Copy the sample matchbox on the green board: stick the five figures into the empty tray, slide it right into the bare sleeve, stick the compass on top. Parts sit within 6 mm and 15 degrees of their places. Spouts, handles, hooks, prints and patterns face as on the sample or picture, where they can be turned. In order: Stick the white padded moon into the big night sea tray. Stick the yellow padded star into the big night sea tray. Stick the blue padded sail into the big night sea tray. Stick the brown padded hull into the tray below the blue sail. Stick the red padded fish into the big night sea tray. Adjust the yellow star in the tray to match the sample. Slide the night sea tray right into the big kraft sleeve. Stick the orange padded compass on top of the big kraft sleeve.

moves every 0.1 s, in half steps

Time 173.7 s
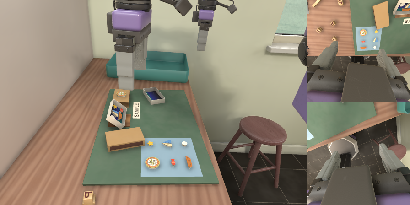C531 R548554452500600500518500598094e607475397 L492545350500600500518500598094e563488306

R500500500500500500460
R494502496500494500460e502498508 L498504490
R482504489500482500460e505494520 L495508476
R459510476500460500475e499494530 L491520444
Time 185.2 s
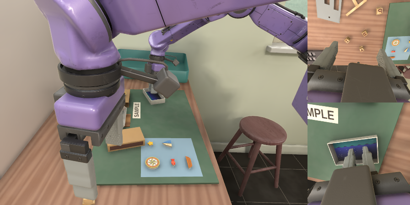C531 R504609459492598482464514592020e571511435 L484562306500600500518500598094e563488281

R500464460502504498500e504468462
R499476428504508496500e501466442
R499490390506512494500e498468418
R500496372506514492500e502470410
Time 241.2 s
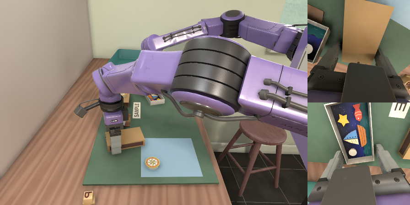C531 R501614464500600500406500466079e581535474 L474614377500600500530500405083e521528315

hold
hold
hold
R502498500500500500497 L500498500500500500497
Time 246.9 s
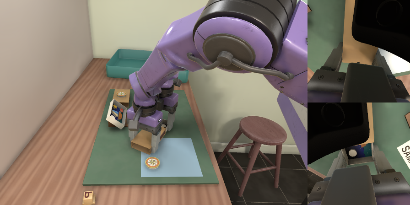C531 R512614402500600500411500545062e566524455 L498614375500600500589500455066e527510313

hold
R498500496500500500508
hold
hold
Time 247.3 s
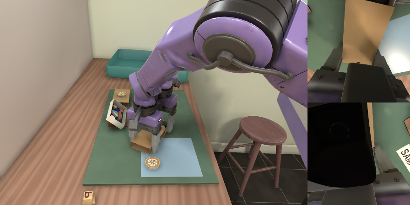C531 R511614400500600500411500545070e565524453 L498614375500600500589500455067e527510313

hold
R500500502
R505500512e507506514
R513500525
R520500541
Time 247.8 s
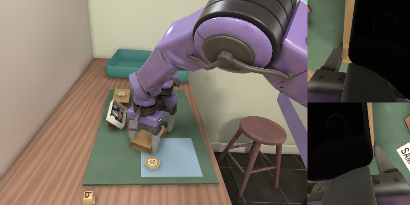C531 R512614402500600500411500545070e566524455 L498614375500600500589500455067e527510313

R526500549
R520500541
R513500525
R506500510500500500500
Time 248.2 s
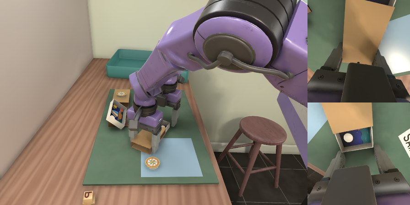C531 R515614409500600500411500545070e571523461 L498614375500600500589500455067e527510313

hold
R500500500
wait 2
R500500500500500500460
hold
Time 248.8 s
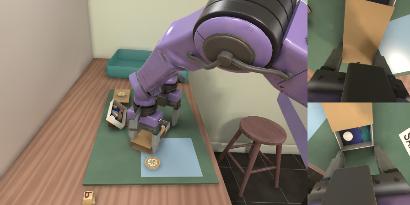C531 R516614409500600500410500545058e571523461 L498614375500600500589500455067e527510313

hold
hold
R498500498
R496500494
R493500486
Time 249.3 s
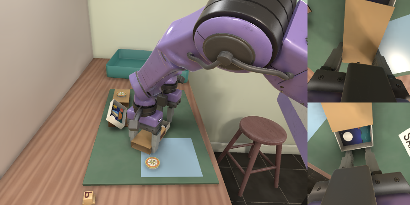C531 R515614409500600500410500545030e571523461 L498614375500600500589500455067e527510313

R489500477
R485500471
R484500465e479508475
R482500461e479508473
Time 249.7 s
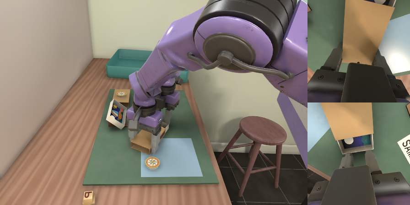C531 R513614405500600500411500545030e568523457 L498614375500600500589500455067e527510313

R482500461e479510473
R483500467
R487500475
R493500486
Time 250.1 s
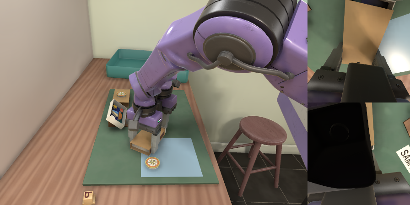C531 R510614399500600500411500545030e565525453 L498614375500600500589500455067e527510313

hold
hold
hold
hold
R498498496
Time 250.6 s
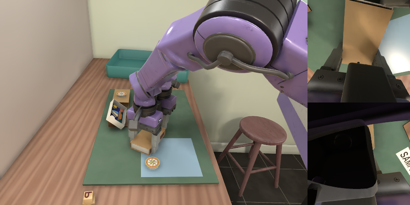C531 R510614398500600500410500545030e565525453 L498614375500600500589500455067e527510313

R496500494
R496500492
R496500494
hold
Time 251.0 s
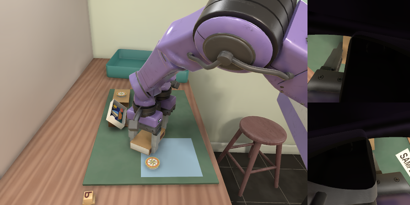C531 R509614398500600500411500545030e564525452 L498614375500600500589500455067e527510313

hold
R504498504
R507494512
R511474519
R511456523
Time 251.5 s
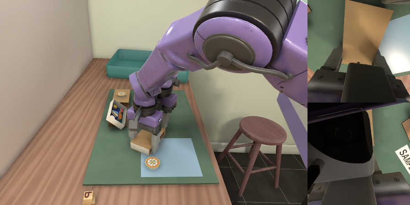C531 R511611400500600500411500545030e565524453 L498614375500600500589500455067e527510313

R507446516
R504452508e515480513 L500500500500500500514
R502468500
hold
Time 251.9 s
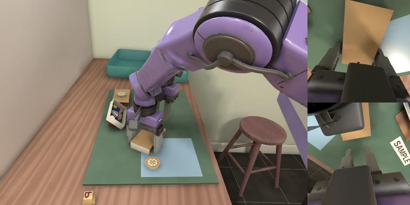C531 R511604401500600500410500545030e568519456 L498614375500600500589500455081e527510313

hold
R500496502 L500498500
R500484500 L500490500
R500466500 L500478498
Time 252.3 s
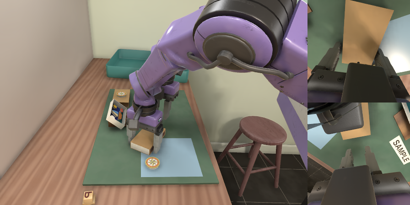C531 R511602401500600500410500545030e569519456 L498613375500600500589500455081e527509313

R500432500 L502462496
R500406502e520460503 L505450488
R497400514 L514456467
R493418532 L523470439
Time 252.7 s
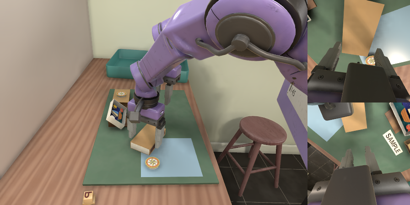C531 R511587403500600500411500545030e572512456 L499606372500600500589500455081e529504310

R481450567 L530486419
R471476599500500500540e526510537 L532494415500500500497e515470429
R464494628500500500540e526524543 L525500435500500500496
R461500642500500498540e524532543 L516500461500500500497
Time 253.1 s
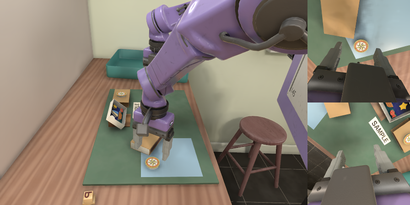C531 R506582420500600500410500545079e577513462 L504605358499600501589501455075e532499298

R464500636500500500521 L507500482
R469502617 L502500494498500498497
R478502581
R486500547502500500500 L502500500500500500497
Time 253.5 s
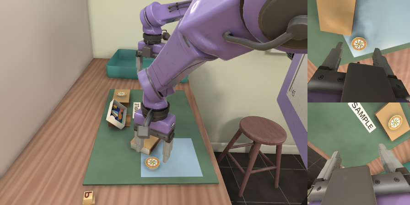C531 R501582439500600499410500544090e580517467 L505605357500600500589500455069e532498296

R493500522 L500500498500500500500
L500500498500500500497
L500500500
L500500500500500500497
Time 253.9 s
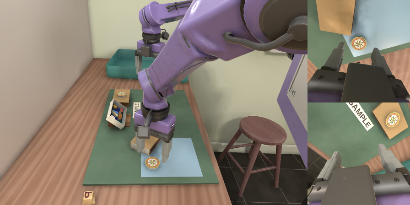C531 R500582441500600500410500545090e579517467 L505605357500600501589500455063e532498296

hold
L500500500500500500497
hold
L500500500500500500497
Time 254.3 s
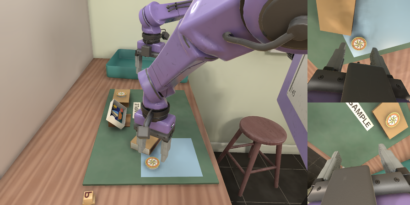C531 R500582441500600500410500545090e579517467 L505605357500600501589500455057e532498296

L500504500
L502510500500500500497
L502522500
L502538500
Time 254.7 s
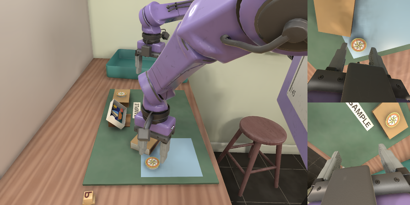C531 R500582441500600500410500545090e579517467 L505607357500600500589500455054e532499297

L500544500
L500540500
L500528500
L502516500
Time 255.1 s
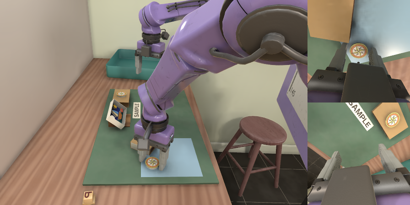C531 R500582441500600500410500545090e579517467 L505614357500600500589500455054e529502300

L502506500500500500497
hold
L500500500500500500497
hold
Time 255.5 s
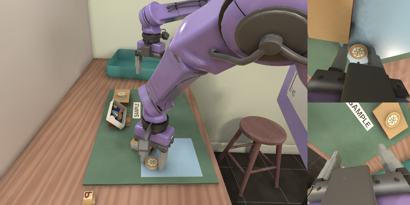C531 R500582441500600500410500545090e579517467 L505614357500600500589500455048e529502300

L500500500500500500497
hold
L500498500500500500497
hold
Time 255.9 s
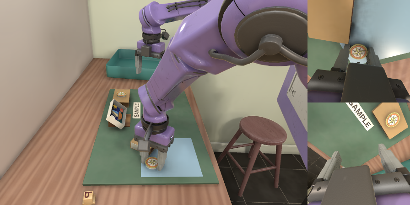C531 R500582441500600500410500545090e579517467 L505614357500600500589500455042e529502300

L500492500500500500497
L500478500
L500454500500496500500
L500430502500492500500
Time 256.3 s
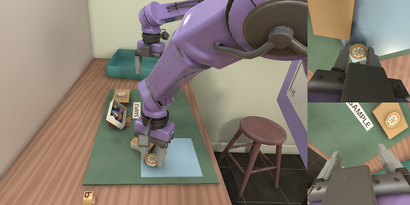C531 R500582441500600500410500545090e579517467 L505609357500600501590500456041e530501299

L500424508500478500500
L499440516500456500500
L497464524500430500500e523472531
L495484530500410500500e522478549
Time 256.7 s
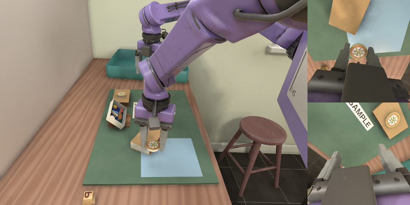C531 R500582441500600500410500545090e579517467 L505599360500600501599500485041e535494300

L494496534500398500500e523482561
L494500536500392500500e527484569
L496500536500390500500e527486571
L494498536500390500500e529490569
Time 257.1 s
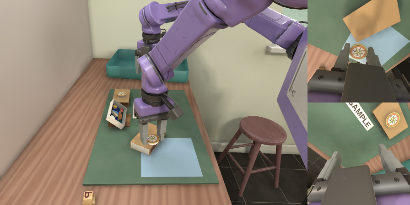C531 R500582441500600500410500545090e579517467 L504599366500600500587500549041e540491311

L494498536500390500500e529494567
L494500536500390500500e531498565
L496500536500390500500e531502563
L494500536500390500500e531504562
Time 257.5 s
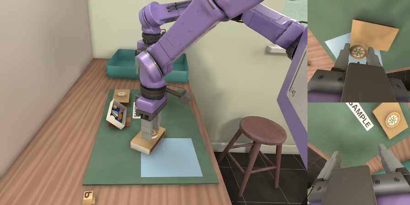C531 R500582441500600500410500545090e579517467 L503599373500600500537500593041e545490323

L496500536500392500500e527508555
L494500538502392502500e512512539
L496500534500396502500e495514518
L497500532502404500500e484516503
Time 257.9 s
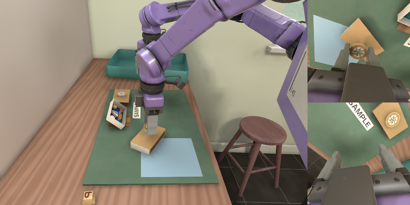C531 R500582441500600500410500545090e579517467 L502599379500600499473500596041e548492331

L497500524502426500500e486514501
L497500514502450500500e494510504
L498498508500474500500e500504506
L500500504500488500500e500502504
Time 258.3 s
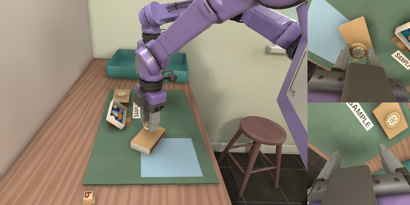C531 R500582441500600500410500545090e579517467 L501599382500600500446500584041e546494331

hold
hold
hold
L500504496
L498512496
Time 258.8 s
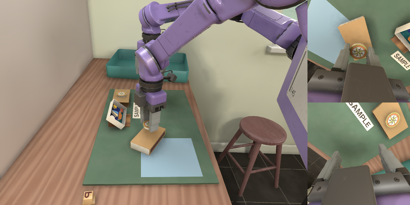C531 R500582441500600500410500545090e579517467 L501599382500600500445500583041e546494332

L498524494
L498536496e482520503
L498538498e478522499
L500534500e478520497
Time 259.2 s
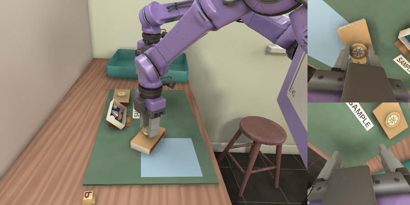C531 R500582441500600500410500545090e579517467 L501605381500600500445500583041e544497332

L500522500e486514499
hold
L500504500
L500500500500500500503
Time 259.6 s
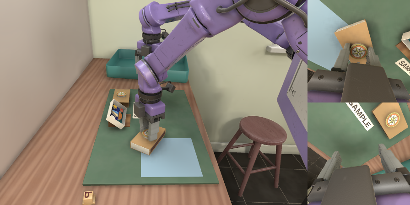C531 R500582441500600500410500545090e579517467 L501608381500600500445500583041e542499332

hold
hold
L500494500
L500486500
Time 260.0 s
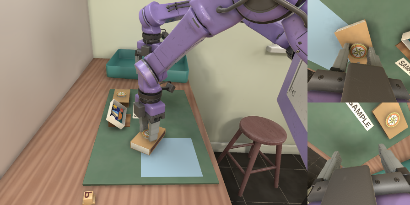C531 R500582441500600500410500545090e579517467 L501607381500600500445500583044e542498332

L500480500
L498480500500500504500
L490488504501500512500
L480494507503500520497
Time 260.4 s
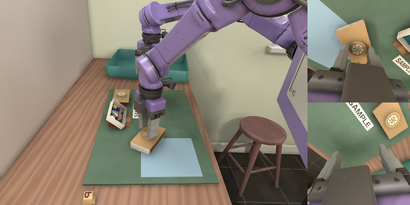C531 R500582441500600500410500545090e579517467 L500604382496600500445497583042e544496331

L473498511505500526500e519490513
L471498511507500528497e516490509
L482502509505500520500e508496504
L490506506503500512497e502500502
